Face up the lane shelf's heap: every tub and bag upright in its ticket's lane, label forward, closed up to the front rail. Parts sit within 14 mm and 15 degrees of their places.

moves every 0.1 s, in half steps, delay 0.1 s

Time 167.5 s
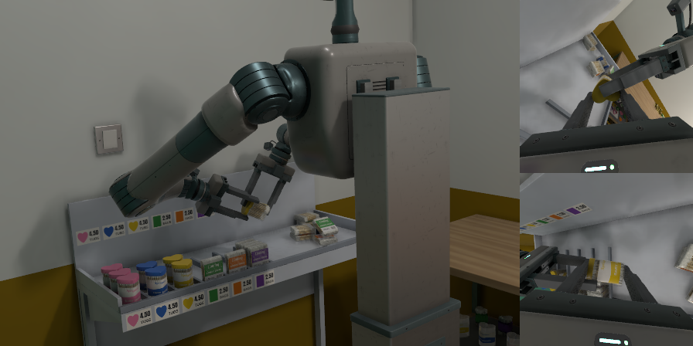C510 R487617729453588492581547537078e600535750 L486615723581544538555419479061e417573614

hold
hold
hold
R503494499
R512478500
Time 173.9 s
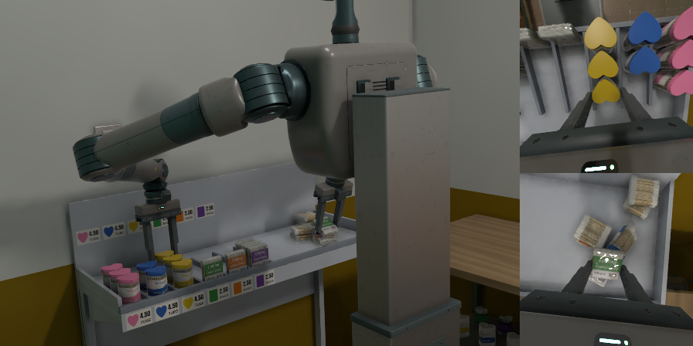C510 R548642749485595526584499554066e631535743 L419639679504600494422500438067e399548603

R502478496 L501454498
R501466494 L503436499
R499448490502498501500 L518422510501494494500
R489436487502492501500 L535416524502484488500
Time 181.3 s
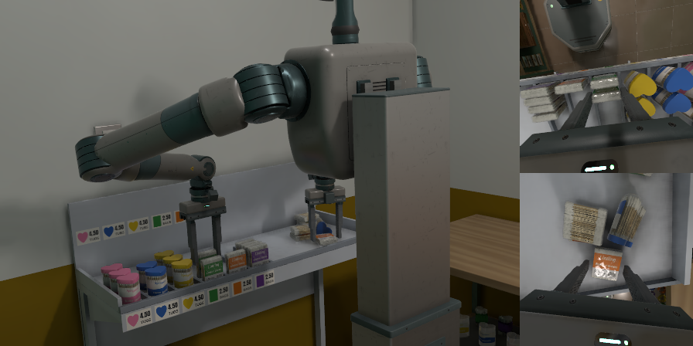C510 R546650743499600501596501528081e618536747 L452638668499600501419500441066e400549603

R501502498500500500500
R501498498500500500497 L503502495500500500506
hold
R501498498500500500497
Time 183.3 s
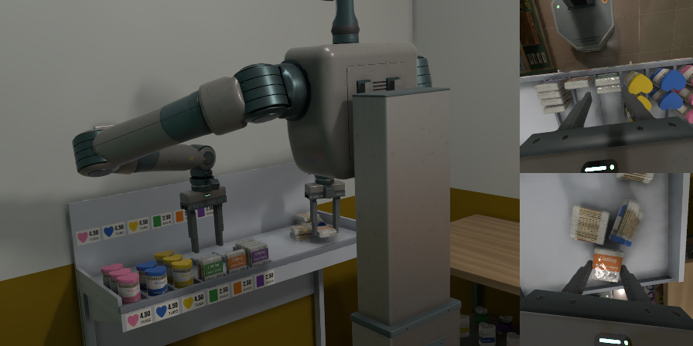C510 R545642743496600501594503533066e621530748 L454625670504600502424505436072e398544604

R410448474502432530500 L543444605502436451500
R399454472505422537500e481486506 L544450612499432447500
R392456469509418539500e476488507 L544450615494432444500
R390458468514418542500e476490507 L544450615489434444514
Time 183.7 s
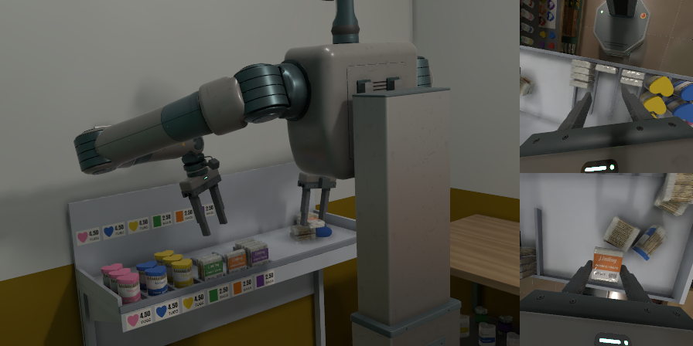C510 R531633739480598498574517565066e619527748 L460616687528596508454521414072e400546608

R390458468517420544500 L545448613486436442500
R392458469522420544500 L544446615481438442500
R392456469525422546500 L544446612478440440500
R392456469530424546500e465502506 L541448609474444443500
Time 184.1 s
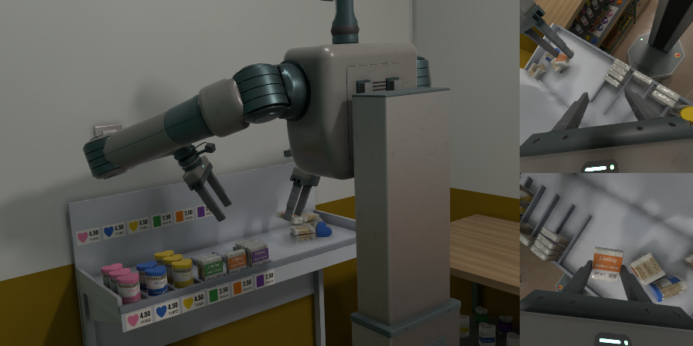C510 R513627734460591493533522592066e615527749 L467608706553583515494521402086e405550616

R392456469534428546500e459498508 L535456594478454449500
R398456470535432544500e458500507 L528464574481464460500
R413462471531442540500e460500506 L517478544489478474500
R431468476526454532500e466502504
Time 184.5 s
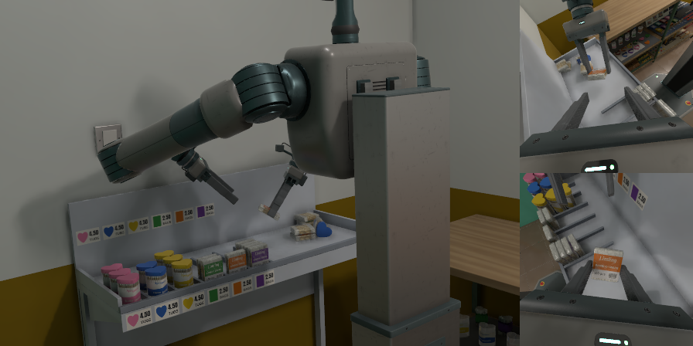C510 R496621730442581488490507599066e609527750 L473602721570569520523506403086e411554624

R457480483516472520500e476502503
Re483500502
R494496494503496504500
R500498496
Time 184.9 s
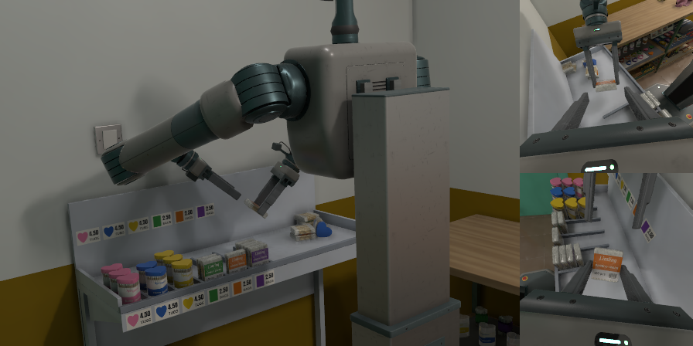C510 R489618728436575485474496596066e607527751 L473601723572566522526504403086e411555624

hold
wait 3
R501498494 L500496496
hold
hold
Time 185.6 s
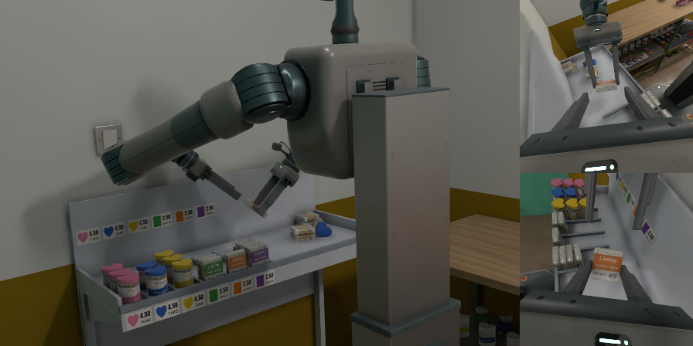C510 R489618727435575485474496596066e607527751 L473601723572566522526504403086e411555623

hold
hold
L512510502499500502500
L525524504501500503492
L541536509500500504500
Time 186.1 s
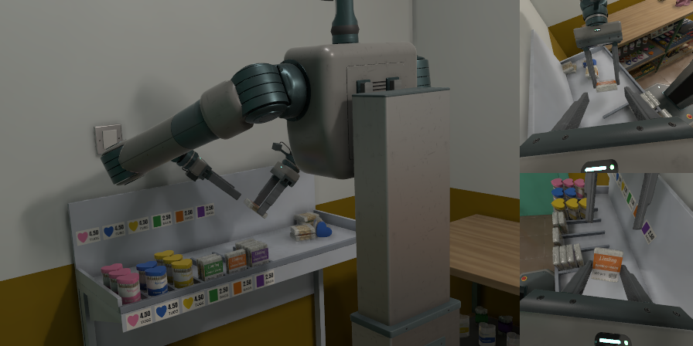C510 R489618727435575485474496596066e607527751 L474601723572566522526504403086e411555624

L547542510
L547542510
L543540510
L535532507
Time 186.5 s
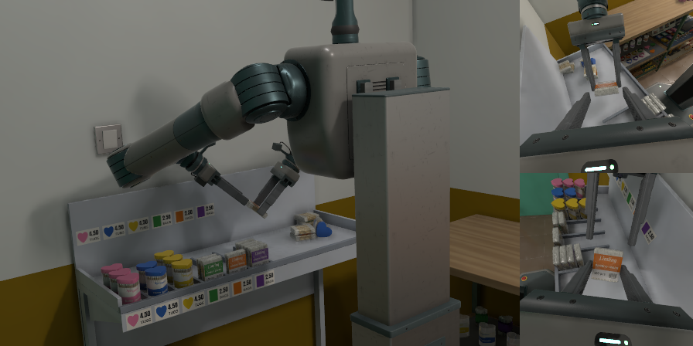C510 R489618727435575485474497596066e607527751 L481608725570568521526504403078e415559627

L528524506
L520514502
L510508499502500501486
hold
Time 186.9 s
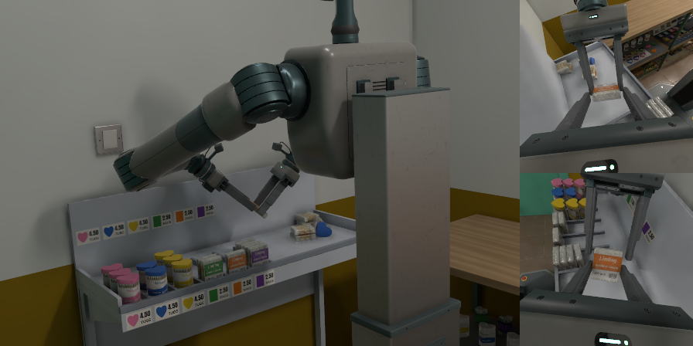C510 R489618727435575485474496596066e607527751 L485612726570568521526504403077e417561629

hold
L499498497500500500500
R499498497500500500516
hold
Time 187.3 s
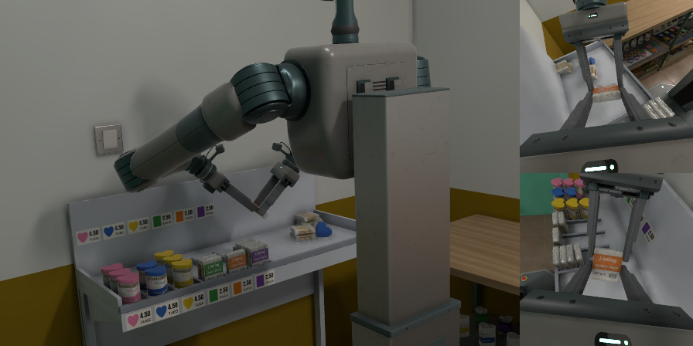C510 R489618727435575485474496596067e607527751 L485613726570568522526504403066e417561629

hold
hold
R503496495
R514482499
R530466503
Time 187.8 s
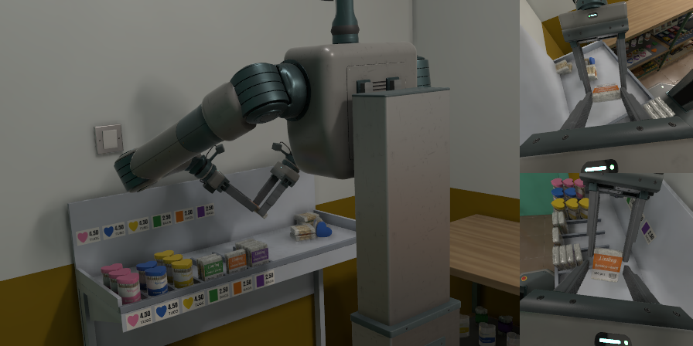C510 R489617727435575485474496596082e607527751 L485613726570568522526504403066e417561629

R552448513e547446498
R574444522500502496500e565436494 L501498494502502501500
R590460540500504491500e567436491 L498498483504508509500
R600490554501506485515e563448489 L490500467510516519500
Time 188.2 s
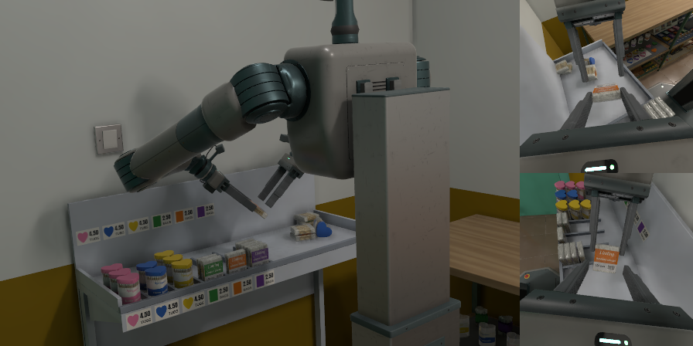C510 R499609731436576486475497597082e617519750 L485613726570568521524505403066e417561629

R606520569500508479500 L481502447516530534500e473462487
R607542579502510476500e553494486 L471506427521542545500e466452484
R610550583501512473500e552514483 L465504413523552554500e462442482
R613556584502512471500 L463506405524558556500e463442480
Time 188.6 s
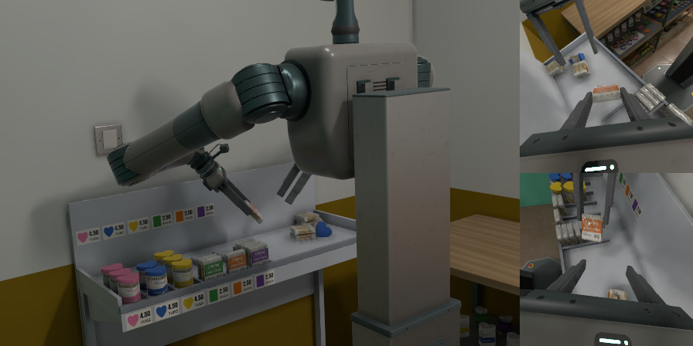C510 R516614744445583489480499598097e627515747 L482613716557580517503518402066e412554626

R613554584504512472500 L462504402521562557500
R613554584504512472500 L462502402517566557500
R611554585505514473500 L459502403511568556500
R605550582504514475500 L459502403507570554500
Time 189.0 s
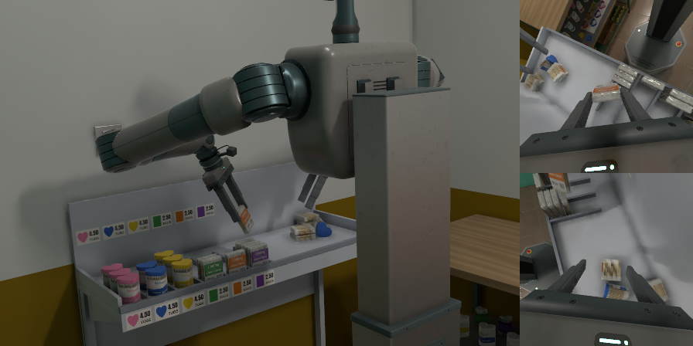C510 R534623758457590494486500599097e634517745 L476614701534594510462523410066e407545623

R593544571503512477500 L459502403501570553500
R572534555503508481500 L460500406498568549500
R544520533 L466498420495558543500
R522508514 L472498435494546533500
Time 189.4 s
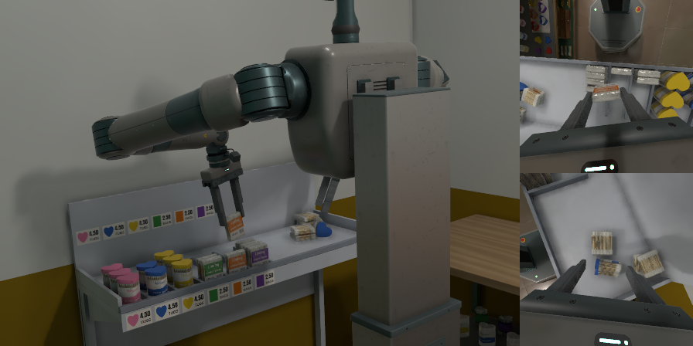C510 R547630768467594497491500600097e636519744 L470615686509600503427508432066e405537624

R507500504 L482498458496530520500
hold
hold
L500498496
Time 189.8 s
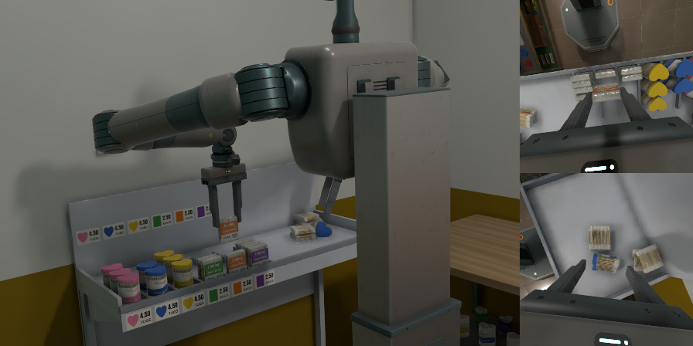C510 R548630769468595498492500600097e636519744 L468615682500600500419500442066e405535625

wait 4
R499496497
hold
hold
R499514497499502497500 L500520496502500501500
R497532496500502496500 L498542495504500502500
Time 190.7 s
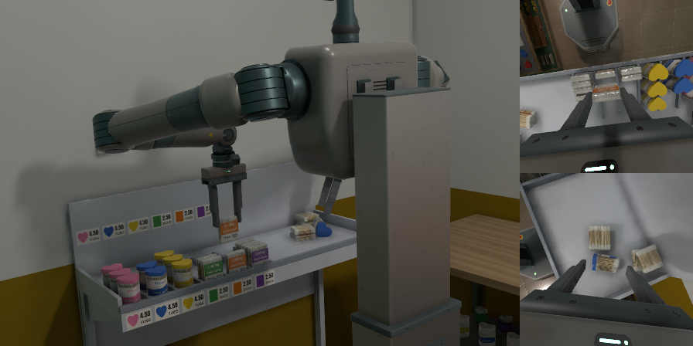C510 R548630769468595498492499600097e636519744 L468615682500600500419500442066e405535625

R493556496499500493500 L499574493
R487570495 L499594493504500502500
R484572496 L501598494
R482566495 L504588493
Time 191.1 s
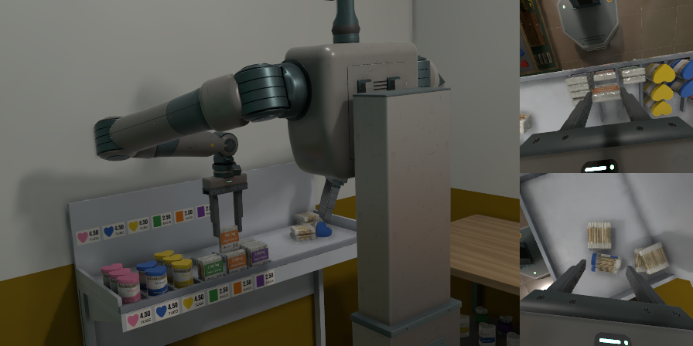C510 R547639769471596497492500600097e629524746 L468626681499600502419500442066e407544624

R487548495 L505566491
R489534494502500501497 L506548489
L507530488
L506518489
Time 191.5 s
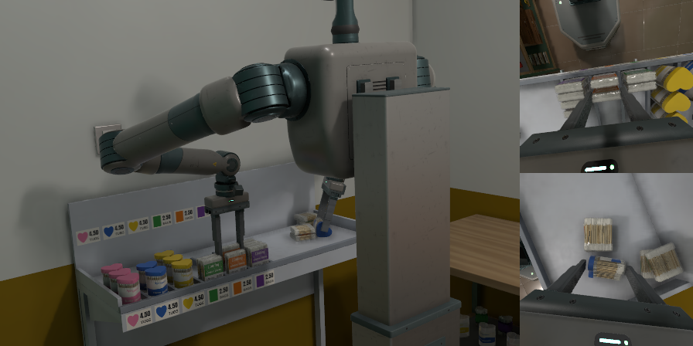C510 R545647769471596497492500600093e626528747 L468638680499600502419500442066e408549623

R499500497501500498497
R499500497 L501502494500500500506
R499498497500500500497
R499498497
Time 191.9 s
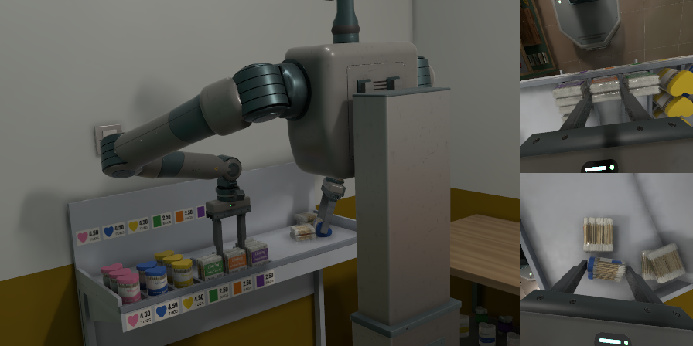C510 R544648769471596498492500600087e625528747 L469639679499600502419500442072e409550623

R499498497500500500497 L501498498
L501498498
R500498496500500500497
hold
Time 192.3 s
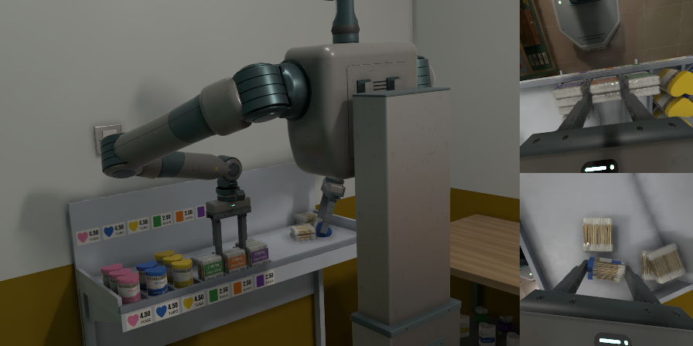C510 R544648769471596498492500600081e625528747 L469639679499600502419500442072e409550623

R499496497500500500497
R499496497
R499496497500500500497
hold
